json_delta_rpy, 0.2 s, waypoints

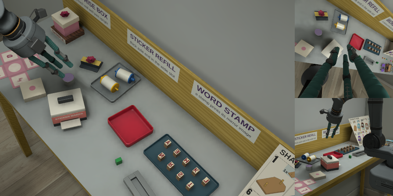R 591 -43 1064, 44 -22 -87, 78 -38 49, 32. Base. Camera 246 -732 1884, 45 41 -79, 73 -69 5

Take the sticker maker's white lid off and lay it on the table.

{"arm": {"position": {"x": 0.3, "y": -0.1, "z": -21.5}, "rotation": {"roll": 0.0, "pitch": -0.1, "yaw": 0.0}}}
